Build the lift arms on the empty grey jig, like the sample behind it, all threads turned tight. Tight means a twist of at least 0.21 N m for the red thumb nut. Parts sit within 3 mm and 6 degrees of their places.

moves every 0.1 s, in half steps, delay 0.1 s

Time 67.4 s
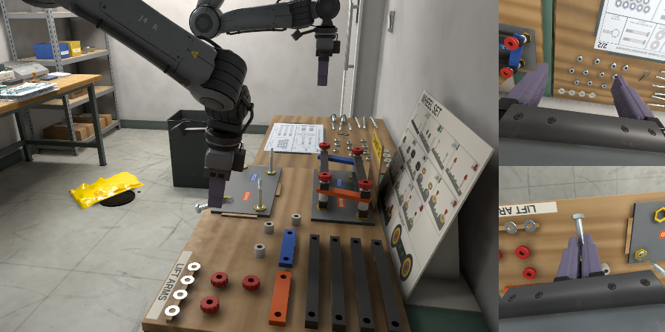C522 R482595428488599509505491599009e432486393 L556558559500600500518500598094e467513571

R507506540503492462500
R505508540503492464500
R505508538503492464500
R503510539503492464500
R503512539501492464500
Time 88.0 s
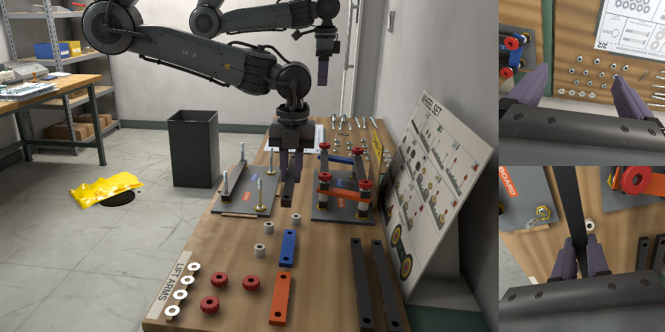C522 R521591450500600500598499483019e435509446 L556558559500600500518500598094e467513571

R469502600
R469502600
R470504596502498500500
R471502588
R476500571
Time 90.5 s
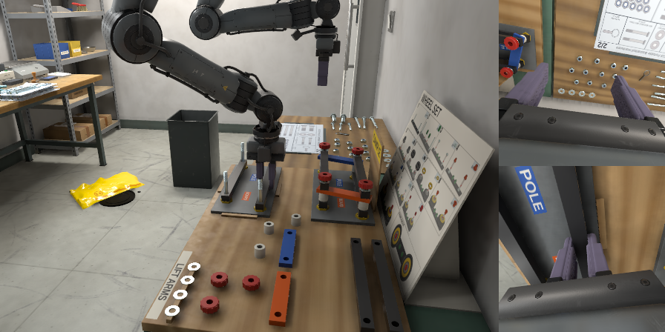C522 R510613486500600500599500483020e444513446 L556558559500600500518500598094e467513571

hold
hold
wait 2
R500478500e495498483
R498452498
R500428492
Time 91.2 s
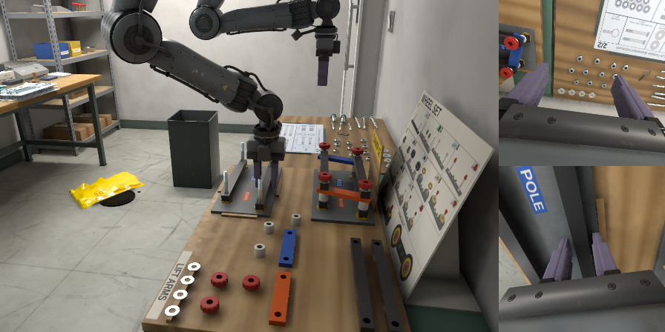C522 R510611486500600501599500483032e443512445 L556558559500600500518500598094e467513571

R501414486500500500504
R500412469
R500422449
R500450427
R501480411
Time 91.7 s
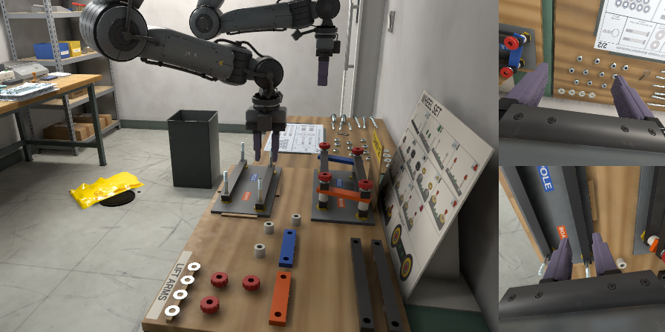C522 R510590479501600501599500483032e439510432 L556558559500600500518500598094e467513571

R500510404
R500530404e455482563
R499544408e477490565
R499550410498500500500e499500561
R497554420e513508547
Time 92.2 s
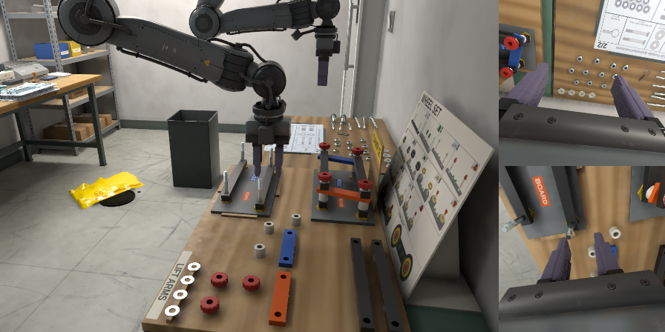C522 R510593454500600501599500483036e426504444 L556558559500600500518500598094e467513571

R499554429
R500544445
R501530464
R499514482
R499504494
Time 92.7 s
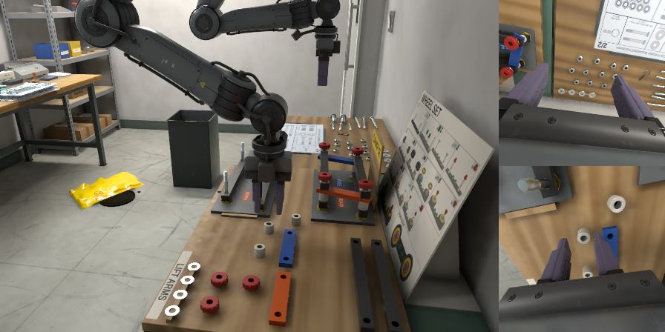C522 R509606437500600500599500483036e431507452 L556558559500600500518500598094e467513571

hold
hold
R502520500
R502540498
R504544499
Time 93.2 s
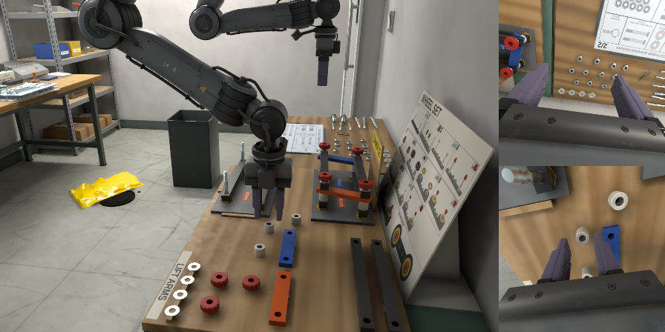C522 R509609436500600500599500483036e432508452 L556558559500600500518500598094e467513571

R502538500
R500524500
hold
hold
R500498500500500500476
R500500502
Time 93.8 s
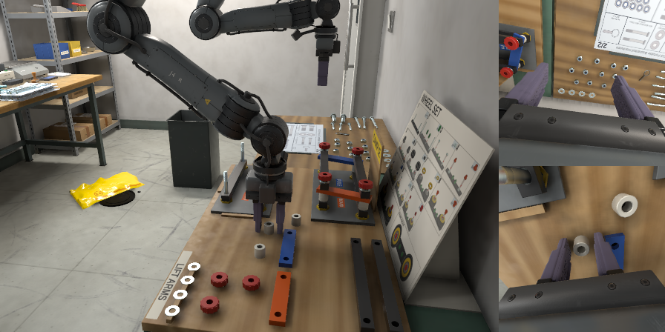C522 R510616436500600500599500483036e436510451 L556558559500600500518500598094e467513571

hold
hold
hold
hold
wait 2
R500476500
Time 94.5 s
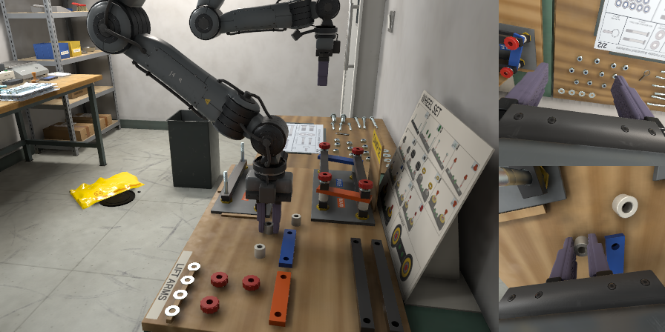C522 R510616436500600500599500483021e436510451 L556558559500600500518500598094e467513571

R500448502
R500424512e465482502
R501412525e460478494
R503416547
R505430570
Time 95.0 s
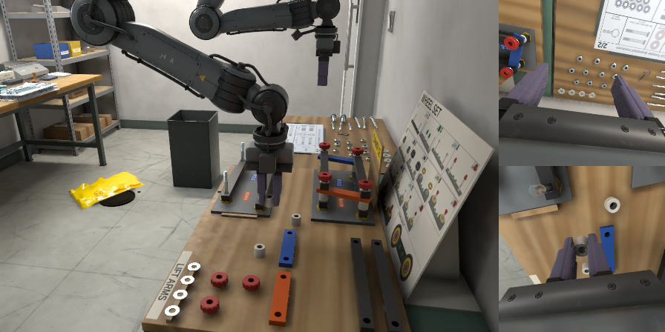C522 R510598440501600500599499483021e429506452 L556558559500600500518500598094e467513571

R507452591
R507474601
R506492607
R506502609
R506506609
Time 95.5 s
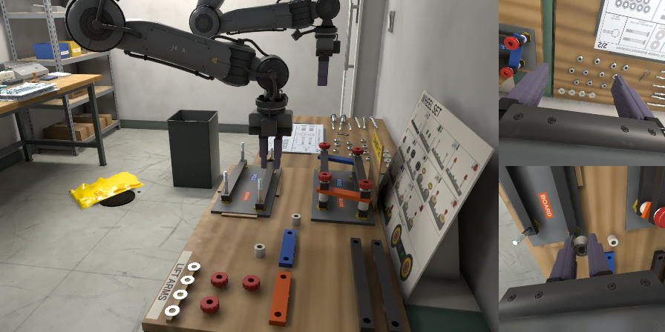C522 R512589466500600500599500483021e431506435 L556558559500600500518500598094e467513571

R504506607
R504504609
R506504609e570524526
R506504605e564520537
R506504597e552516549
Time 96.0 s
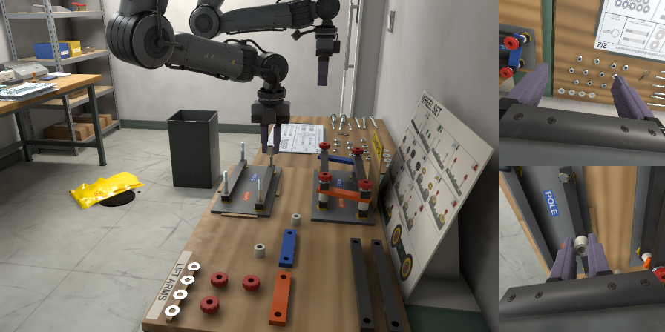C522 R513591495500600499599499483021e451514435 L556558559500600500518500598094e467513571

R503502578
R502500551
R501500525
hold
hold
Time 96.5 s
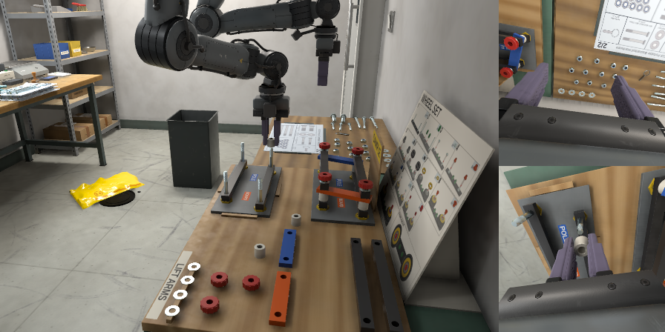C522 R514592510500600500599500483021e460516444 L556558559500600500518500598094e467513571

hold
R501502506
R503504515
R503504515
R502504511
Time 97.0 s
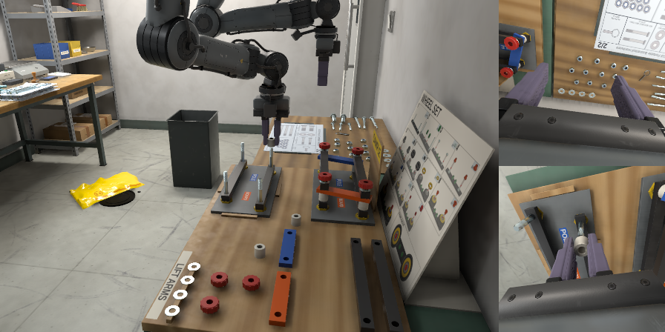C522 R515592512500600500599500483021e461517446 L556558559500600500518500598094e467513571

R499508506
R500512502
R500516500
R500518498
R500528500
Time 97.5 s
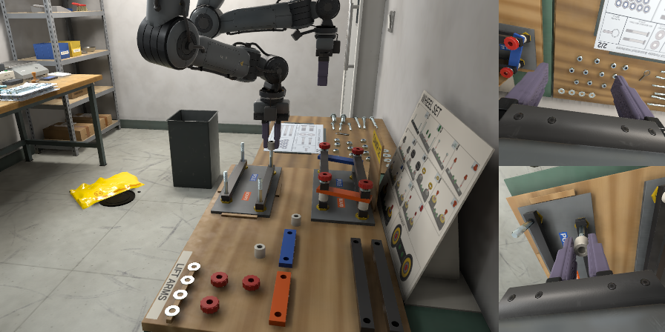C522 R515596513500600500599500483021e460516449 L556558559500600500518500598094e467513571

R500540500
R500546500
R500546500
R500536500
R500524500500500500513
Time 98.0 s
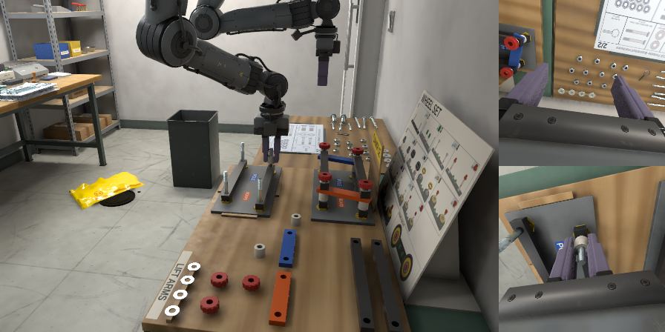C522 R515606513500600500599500483021e458516454 L556558559500600500518500598094e467513571

R500512500
hold
hold
hold
hold
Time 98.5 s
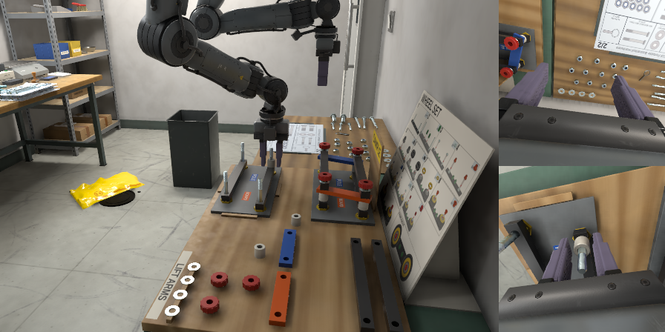C522 R515609513500600500599500483034e459516456 L556558559500600500518500598094e467513571

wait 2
R501478496
R503456486500500500503e498504465
R506450458500496500500
R511458429500492500500
R513478409500490500500
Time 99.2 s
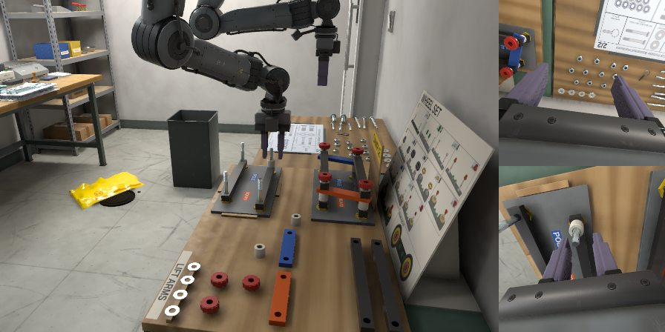C522 R516600507500600500599500485036e458516449 L556558559500600500518500598094e467513571

R515496401500490500500
R515508399500488500500
R515514399500488500500
R515518399498490500500
R517516401498490500500e477492494
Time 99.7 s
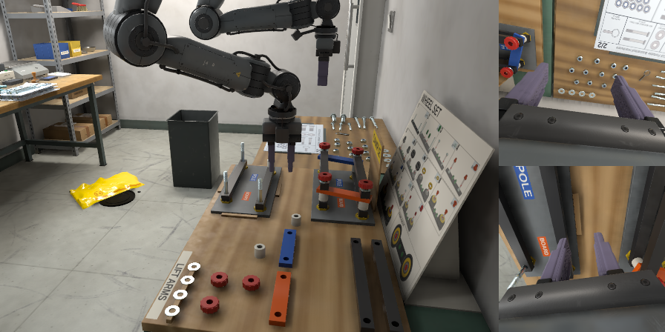C522 R520600480500600500600500496037e447514440 L556558559500600500518500598094e467513571

R517516401500490500500e482494499
R515516401500490500500
R514516405500490500500
R513516413500490500500
R511512433500492500500
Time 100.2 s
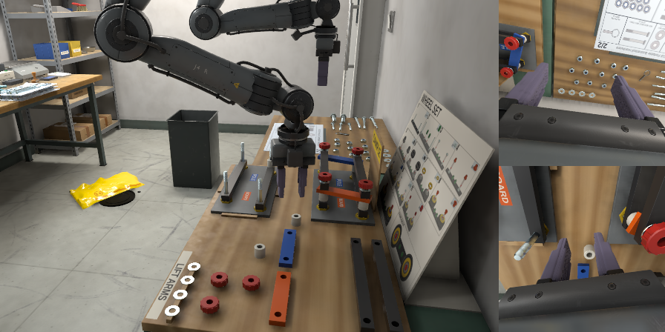C522 R524605453500600500600500505037e442512440 L556558559500600500518500598094e467513571

R509506453500494500500
R504502476
hold
hold
hold
R502514498498500500496
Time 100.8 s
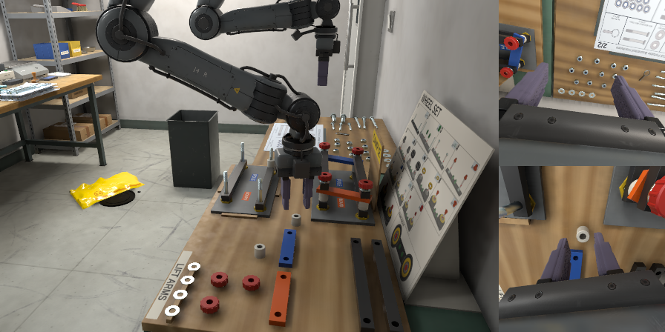C522 R525606445500600501600500509037e443512442 L556558559500600500518500598094e467513571

R504528499
R502532498
R500532502
R500530502
R500524500
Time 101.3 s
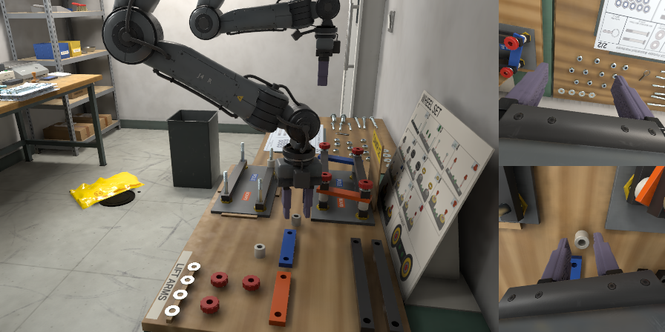C522 R525613444500600500600500509033e446513441 L556558559500600500518500598094e467513571

R500512500
R500504500
hold
R502500500500500500480
hold
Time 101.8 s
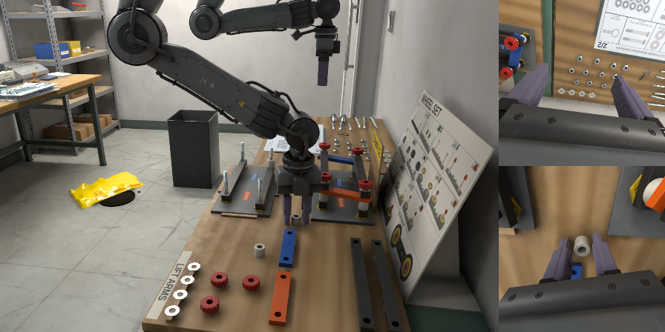C522 R525616444500600500600500509033e448514441 L556558559500600500518500598094e467513571

R500500500
hold
hold
hold
hold
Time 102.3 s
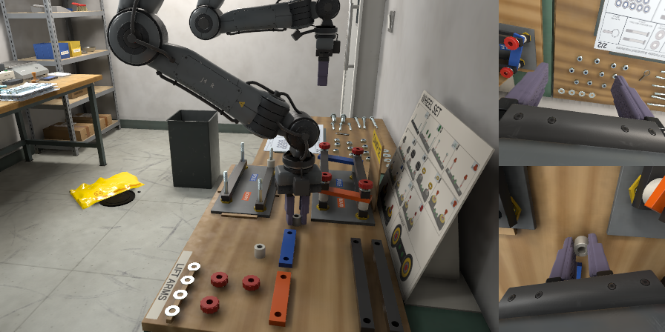C522 R526616444500600500600500509021e448514441 L556558559500600500518500598094e467513571

hold
R500478500
R498454502
R489432506e462486497
R479420512e452482497
R464418520e442476497
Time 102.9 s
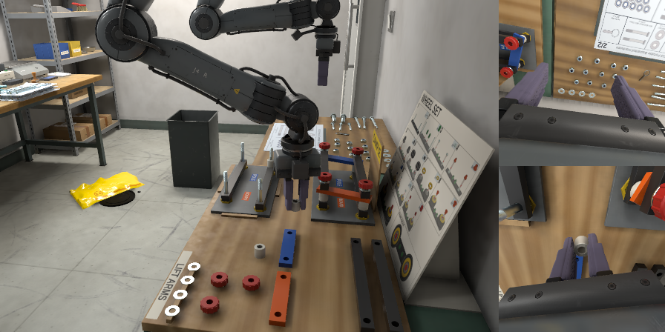C522 R524605445500600500600500509021e443512441 L556558559500600500518500598094e467513571

R450426527e437472490
R436450535e440468472
R432476538
R443496532
R461508523
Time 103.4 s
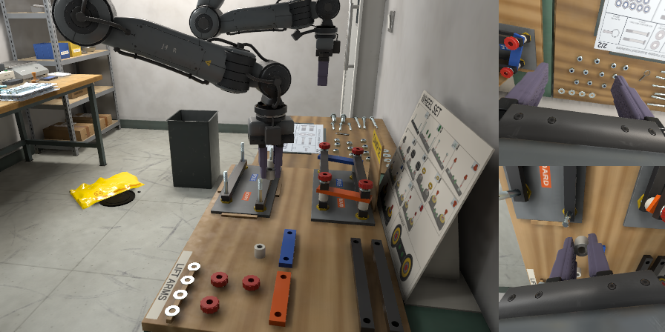C522 R509591454500600499600500509021e427504435 L556558559500600500518500598094e467513571

R481508513
hold
hold
hold
R499502508
R499504514
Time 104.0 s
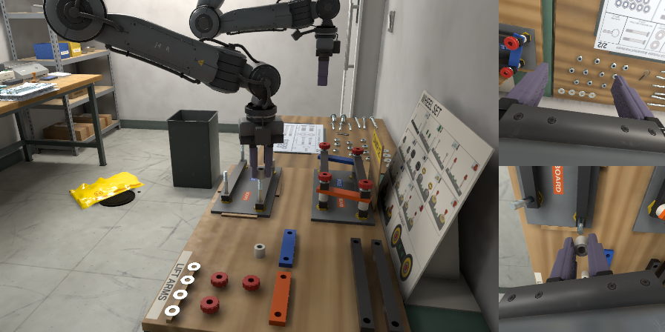C522 R505592456500600500600500509021e425502432 L556558559500600500518500598094e467513571

R499504514
R500504510
R499508506
R500510502
R502514500
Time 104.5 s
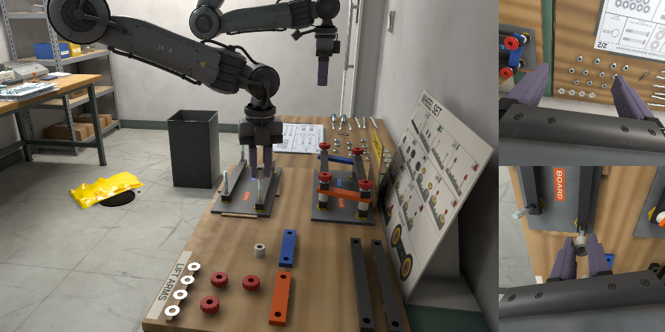C522 R505593459500600500600500509021e427503430 L556558559500600500518500598094e467513571

R502520500
R500530500
R498540500
R500546500
R500544500
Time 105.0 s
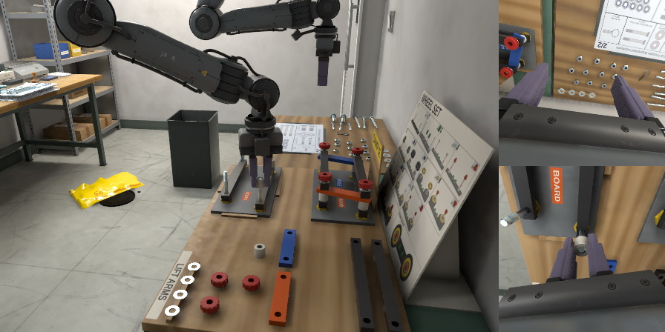C522 R505600459500600500600500509021e429505432 L556558559500600500518500598094e467513571

R500534500e516508499
R500524500500500500513e513506496
R500512498e506504501
hold
hold
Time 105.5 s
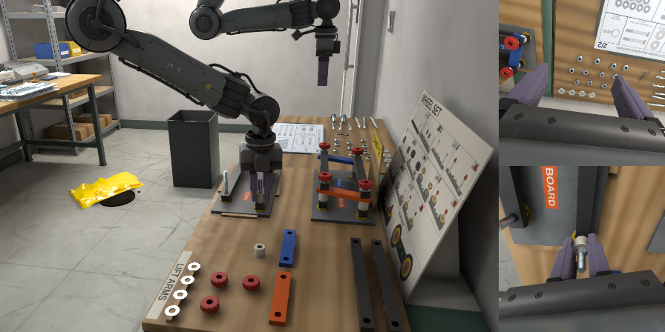C522 R505609459500600500600500509021e432507433 L556558559500600500518500598094e467513571

hold
R500500500
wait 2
R501480496
R500462488500500500503
R498468457
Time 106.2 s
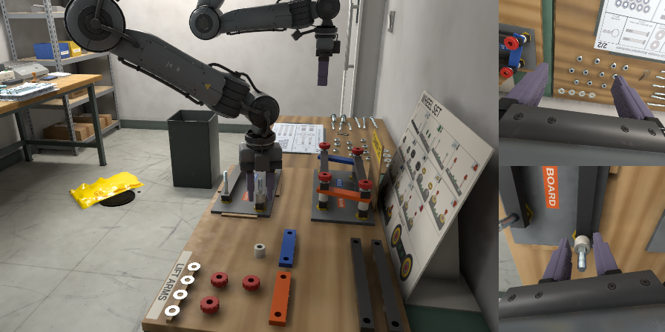C522 R505607459500600500600500509034e431506433 L556558559500600500518500598094e467513571

R497484428
R496498412
R497508408e493498517
R496512406e504502511
R498510406e510506510
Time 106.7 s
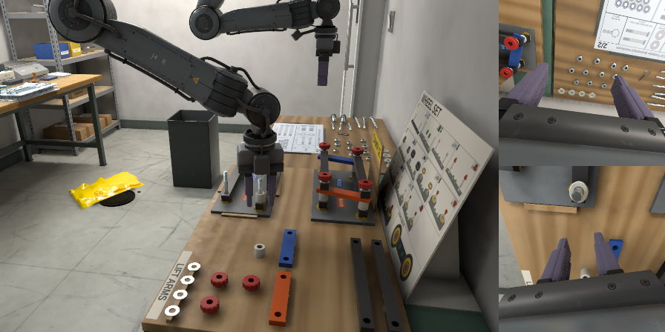C522 R505603440500600500600500509037e426504437 L556558559500600500518500598094e467513571

R496510412e515510507
R497508420e518512499
R500506437e518510493
R500504455
R500502478
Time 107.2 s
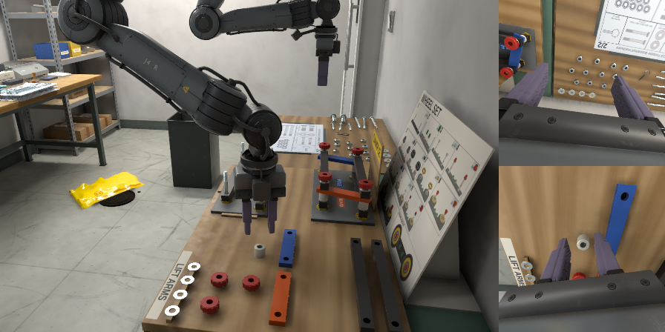C522 R504606417500600500600500509037e430506438 L556558558500600500518500598094e467513571

hold
hold
hold
R500514498
R500526498
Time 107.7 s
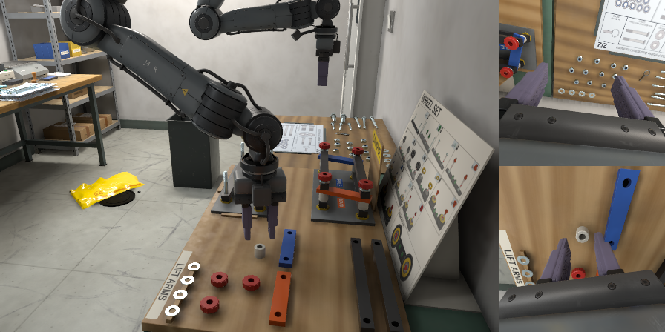C522 R504606414500600500600500509037e431507437 L556558559500600500518500598094e467513571

R502532498
R502534498
R502530500
R498522502
R498512500
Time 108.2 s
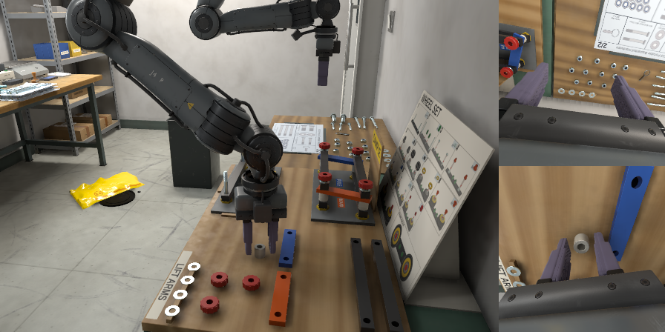C522 R504615414500600500600500509037e434508434 L556558559500600500518500598094e467513571

hold
hold
R500500500500500500476
hold
R502502500
hold
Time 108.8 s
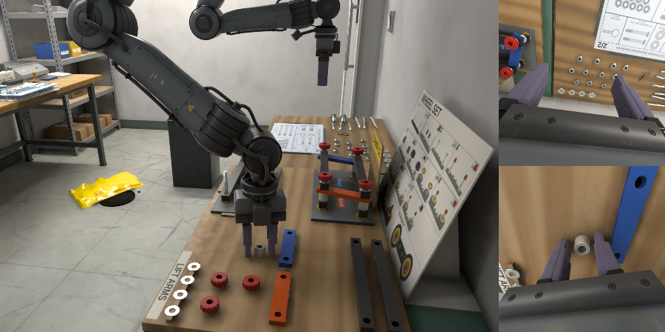C522 R504616414500600500600500509034e435508434 L556558559500600500518500598094e467513571

R500500500
hold
hold
hold
R499476504500500500490
R499450514
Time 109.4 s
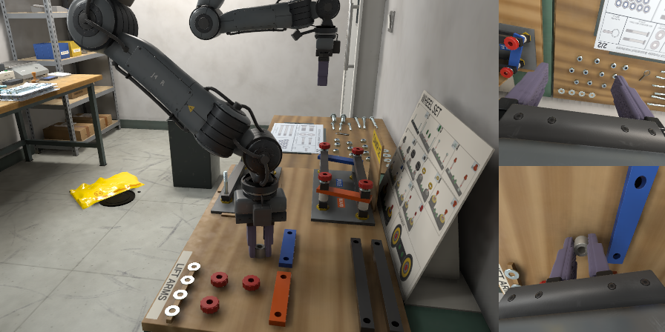C522 R504616414500600500600500509021e434508435 L556558559500600500518500598094e467513571

R496436540e465484524
R494434566e456478526
R490442586e455474520
R490456598e461474503
R493466602e469478480
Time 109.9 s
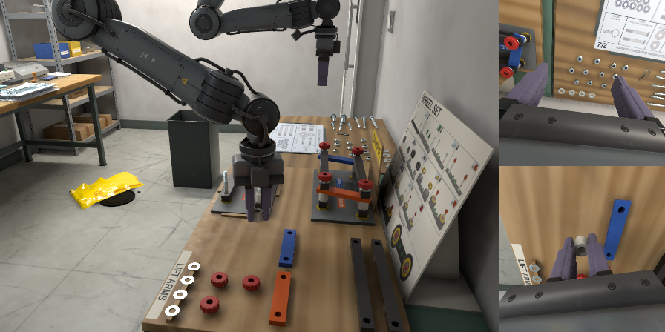C522 R503600427500600499600500509021e425503440 L556558559500600500518500598094e467513571

R492472604e483484460
R490476606e498490447
R490478608e518500438
R490482608e540512438
R489486610e559522448
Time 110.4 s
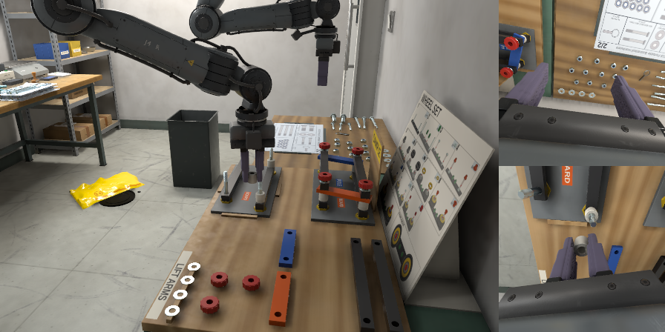C522 R500592456500600499600500509021e423500428 L556558559500600500518500598094e467513571

R489488610e574530465
R487492610e582536485
R487496610e584538506
R487500612e580538527
R487502612e573536546
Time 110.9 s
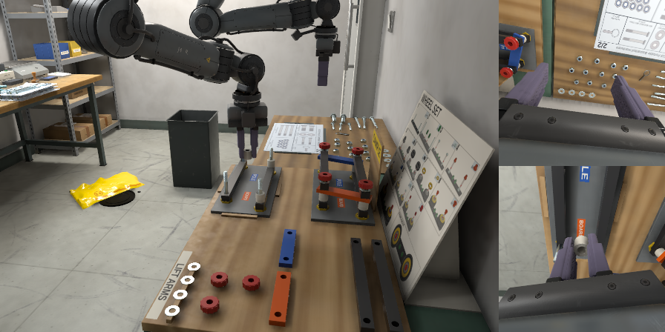C522 R498590485500600499600500509021e444508419 L556558559500600500518500598094e467513571

R487504610
R488506606
R489506600
R493506578
R496504552
